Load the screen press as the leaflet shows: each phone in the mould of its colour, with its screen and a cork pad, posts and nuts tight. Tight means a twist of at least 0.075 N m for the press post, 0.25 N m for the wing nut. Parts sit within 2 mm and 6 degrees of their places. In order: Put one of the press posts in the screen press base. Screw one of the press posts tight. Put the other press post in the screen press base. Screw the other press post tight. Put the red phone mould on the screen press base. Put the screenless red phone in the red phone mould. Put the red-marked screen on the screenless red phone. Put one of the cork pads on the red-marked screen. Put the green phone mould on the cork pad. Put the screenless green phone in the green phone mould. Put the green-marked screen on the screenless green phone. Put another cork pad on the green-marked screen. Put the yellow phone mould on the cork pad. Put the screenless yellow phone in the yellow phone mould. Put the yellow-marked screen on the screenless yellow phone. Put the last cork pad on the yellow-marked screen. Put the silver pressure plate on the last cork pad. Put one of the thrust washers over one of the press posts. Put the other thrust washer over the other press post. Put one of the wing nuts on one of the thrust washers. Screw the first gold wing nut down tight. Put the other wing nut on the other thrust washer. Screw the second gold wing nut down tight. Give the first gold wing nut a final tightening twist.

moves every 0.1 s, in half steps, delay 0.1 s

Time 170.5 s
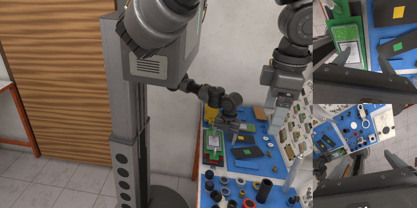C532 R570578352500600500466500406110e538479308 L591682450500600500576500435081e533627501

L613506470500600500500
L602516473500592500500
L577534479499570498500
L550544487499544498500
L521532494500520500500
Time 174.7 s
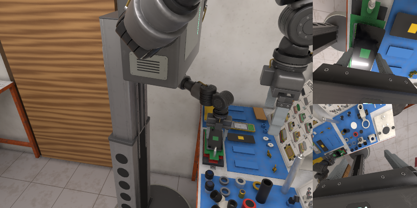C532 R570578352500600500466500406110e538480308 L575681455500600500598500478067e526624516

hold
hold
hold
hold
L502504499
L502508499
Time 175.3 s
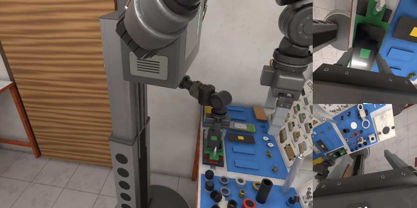C532 R570578352500600500466500406110e538479308 L575681455500600500598500480067e526624516

L500510500
L500510500
hold
L500502500
hold
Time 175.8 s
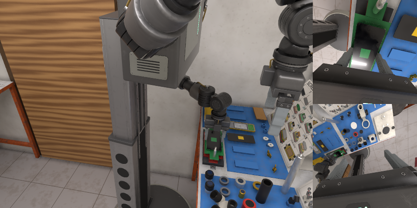C532 R570578352500600500466500406110e538479308 L575683455500600500598500480067e526624516

hold
hold
L500500500500500500511
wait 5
L501490502
L504482505500500500493
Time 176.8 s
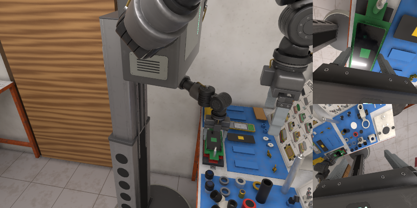C532 R570578352500600500466500406110e538479308 L575683455500600500598500480078e526624516

L516482515
L531488527
L557494545
L574498562
L586502570
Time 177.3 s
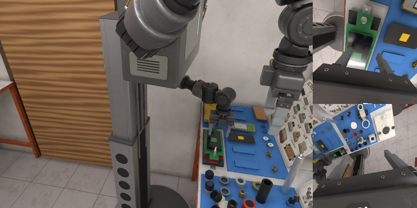C532 R570578352500600500466500406110e538479308 L585680464500600500598500480071e523625511

L588502574
L591504577
L592506578
L592508576
L594508577
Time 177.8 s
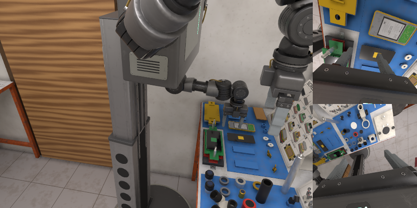C532 R570578352500600500466500406110e538479308 L607681482500600500598500480071e532627499

L594510577
L595510579
L594510577
L594510577
L592510576
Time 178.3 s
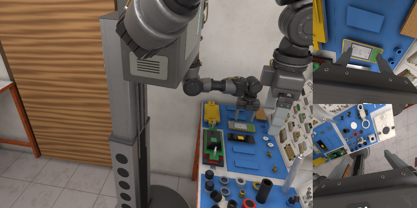C532 R570578352500600500466500406110e538479308 L631684501500600500598500480071e553626497

L592510576
L590510575
L590508575
L587506572
L577506562
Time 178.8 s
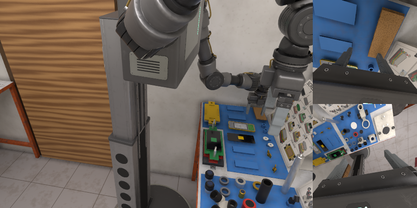C532 R570578352500600500466500406110e538479308 L653687520500600500598500480071e579619504

L555504546
L536500531
L516500515
hold
hold
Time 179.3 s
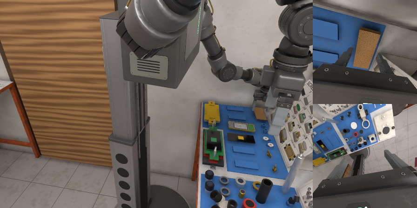C532 R570578352500600500466500406110e538479308 L662688527500600500598500480071e589613508

hold
hold
L500506493
L499512488
L500516490
L500514497
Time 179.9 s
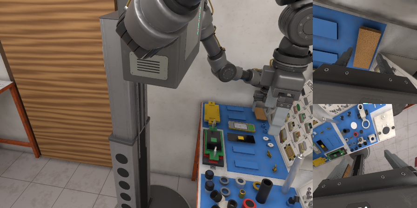C532 R570578352500600500466500406110e538479308 L662690526500600500598500480071e589613508

L500512500
L498508501
L500504500
L500502500
hold
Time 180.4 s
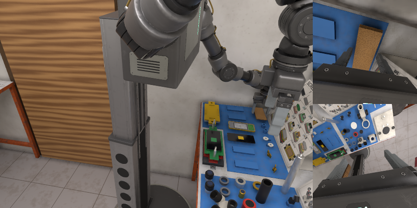C532 R570578352500600500466500406110e538479308 L662691526500600500598500480071e590612508

hold
L500500500500500500477
hold
hold
hold
hold
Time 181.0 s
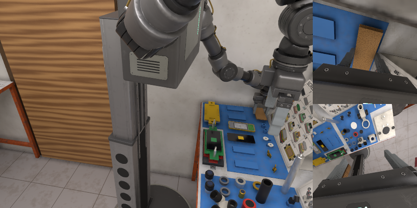C532 R570578352500600500466500406110e538479308 L662692526500600500598500480057e590612508

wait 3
L496484498
L492468493
L479454476
L463450458
L443460435
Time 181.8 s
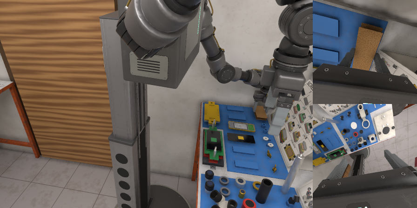C532 R571578353500600500466500406110e538479308 L659685523501600500598500480057e583617505

L431476422
L422492414
L419498413
L418502412
L418502412
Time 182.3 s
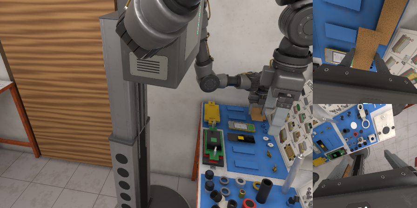C532 R570578352500600500466500406110e538479308 L642680503501600501598499480057e562625498

L418502414
L417502417e423510488
L417502420e427506493
L414500420e431504502
L414500422e437502513
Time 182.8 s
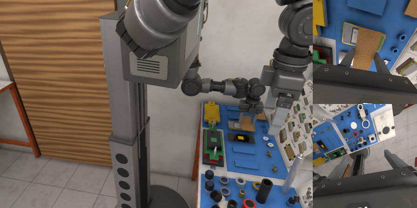C532 R570578352500600500466500406110e538479308 L621680482501600501598500480057e543627497

L412500424e444500519
L410502428e452496526
L408502432
L403502435
L403500441
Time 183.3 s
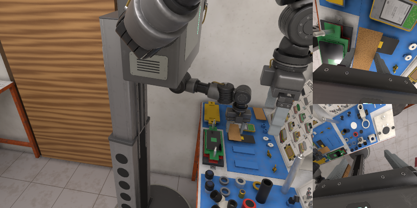C532 R570578352500600500466500406110e538479308 L598680464501600501598499480057e531626506

L402500454
L407500467
L431500485
L455500497
L478502501
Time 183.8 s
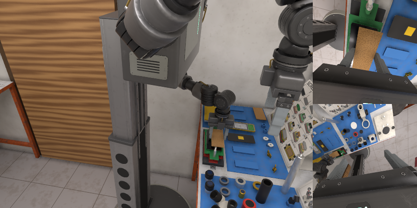C532 R570578352500600500466500406110e538479308 L576680455500600500598500480057e528624516

hold
hold
hold
hold
L501504502
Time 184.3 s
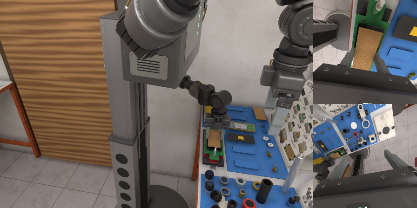C532 R570578352500600500466500406110e538479308 L574681455500600500598500480057e527624517

L501508502
L500510500
L500510500
hold
L500502500500500500511
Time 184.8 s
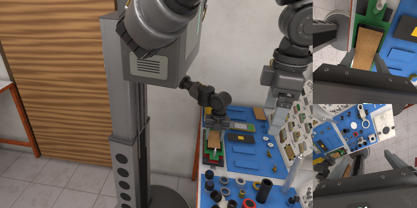C532 R570578352500600500466500406110e538479308 L575683455500600500598500480057e527624517

hold
hold
hold
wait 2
L500490500
L500482500
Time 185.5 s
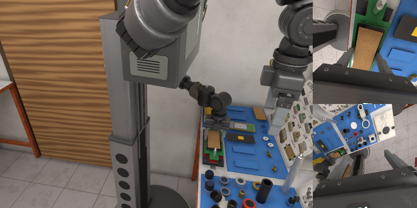C532 R570578352500600500466500406110e538479308 L575682455500600500598500480068e527624517

L500484500
Le509500506
L501498502500500500536e516500508
L503496510e508498511
L505494524e491496512
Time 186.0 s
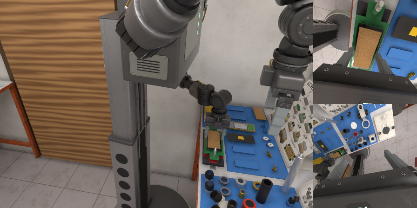C532 R570578352500600500466500406110e538479308 L575680456500600500598500480069e529624518

L509494551e466492515
L514498578e447488513
L518502597e429486499
L521506607e422486476
L523510613e428490452
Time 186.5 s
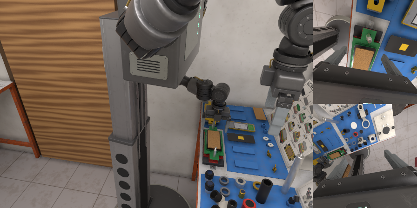C532 R570578353500600500466500406110e538479308 L579680478500600499598500480104e515621518

L523512616e444496432
L523514616e468502419
L523514616
L524514617
L523512616
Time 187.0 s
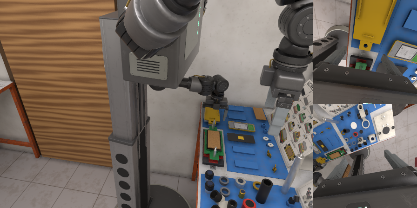C532 R570578352500600500466500406110e538479308 L584683504500600499598500480104e508622496

L521512610
L519510601e560516487
L516508578
L513504553
L506502528
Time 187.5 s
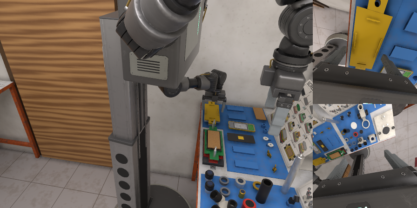C532 R571578352500600500466500406110e538479308 L589685525500600500598500480104e521625490

L503502510
hold
hold
hold
L500510500
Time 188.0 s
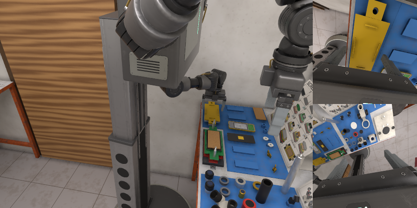C532 R570578352500600500466500406110e538479308 L589685527500600500598500480104e522625490

L500520500
L502524499
L500518500
L500514500
L500510500
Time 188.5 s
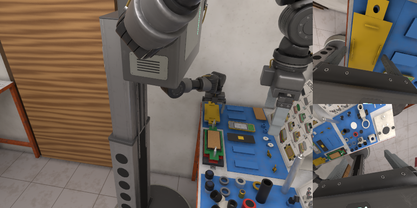C532 R570578352500600500466500406110e538479308 L589690527500600500598500480104e524625488

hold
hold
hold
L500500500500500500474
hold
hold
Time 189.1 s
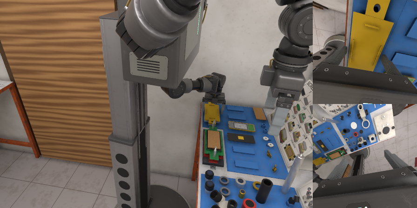C532 R570578352500600500466500406110e538479308 L589690527500600500598500480087e524625487

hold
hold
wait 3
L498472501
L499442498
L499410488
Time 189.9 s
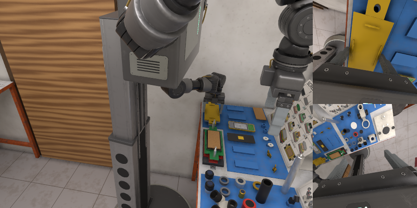C532 R571578352500600500466500406110e538479308 L589687527500600500598500480087e522625491

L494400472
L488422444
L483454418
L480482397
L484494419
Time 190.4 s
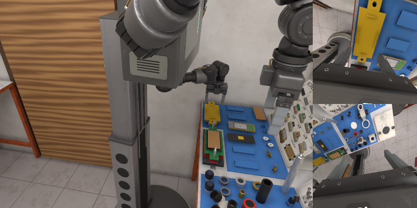C532 R570578353500600500466500406110e538479308 L586669514500600501598500480078e510622503

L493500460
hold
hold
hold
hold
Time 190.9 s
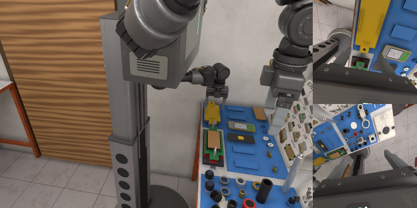C532 R570578353500600500466500406110e538479308 L585669507500600500598500480078e508621503

L502500509
L504502522500500500526
L511516544500498500500
L514532562
L516552571
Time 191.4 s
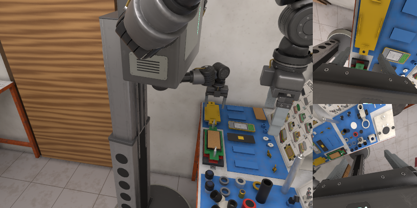C532 R570578352500600500466500406110e538479308 L586671513500600500598500481096e512623499

L515564569500498500500
L511562554
L508548537
L503526518
hold
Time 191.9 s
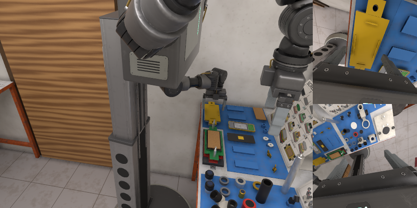C532 R571578352500600500466500406110e538479308 L589684526500600499598500482104e522625490

hold
hold
hold
L501510502
L501520502
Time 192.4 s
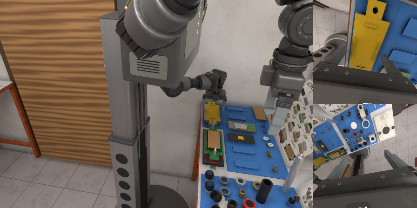C532 R570578352500600500466500406110e538479308 L589685526500600500598500482104e522625490

L500524500
L499520498
L500514500
L500510500
hold
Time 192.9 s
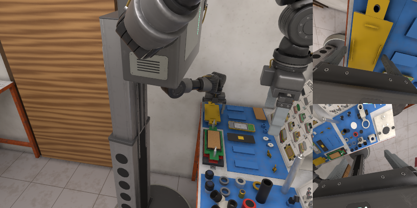C532 R570578352500600500466500406110e538479308 L589690526500600500598500482104e524625488

hold
hold
L500500500502500499474
hold
L500500500
hold
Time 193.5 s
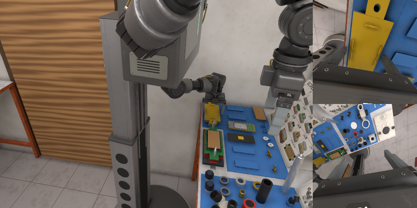C532 R570578352500600500466500406110e538479308 L589690526501600500598499482090e524625487

hold
hold
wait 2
L500488500
L500478500
L500480500
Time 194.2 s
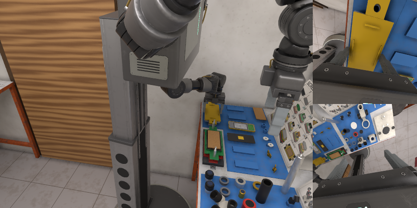C532 R571578352500600500466500406110e538479308 L590688526501600501598499482087e523625489

L498492501
hold
hold
hold
L500468497
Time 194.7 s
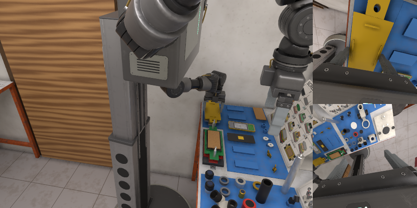C532 R571578352500600500466500406110e538479308 L589687526501600500598499482087e523625489

L498436491
L494410472
L488410451498500501500
L483438425
L482472406
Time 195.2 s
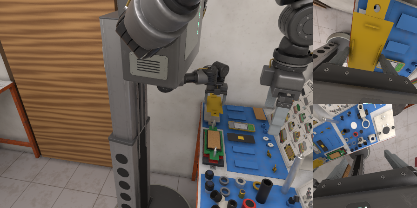C532 R570578353500600500466500406110e538479308 L587670517500600501598500482087e513623502

L480494394
L479498393500502500500
L479498393
L479500393
L479500393
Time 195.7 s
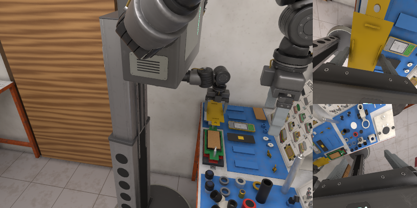C532 R570578352500600500466500406110e538479308 L582669491500600502598500482087e508620513

L479500390497502500500
L479500390
L481500392
L481500399
L482500410
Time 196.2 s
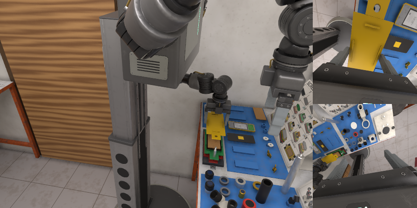C532 R570578352500600500466500406110e538479308 L577669465501600501598500481087e520623517

L486500432
L492500456498502501500
L496498478
hold
hold
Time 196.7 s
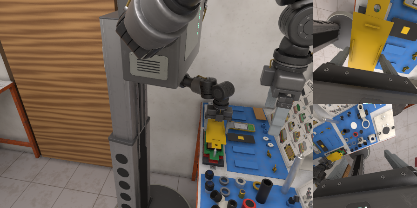C532 R570578352500600500466500406110e538479308 L575669455500600500598500480087e524624514

L500500500
hold
L500510500
L500530500
L500542500
L500538500
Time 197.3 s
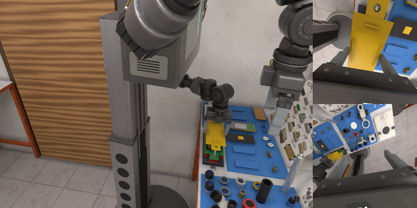C532 R570578352500600500466500406110e538479308 L575675455500600501598500480087e525624514

L500530500
L500528500
L500524500
L500516500
hold
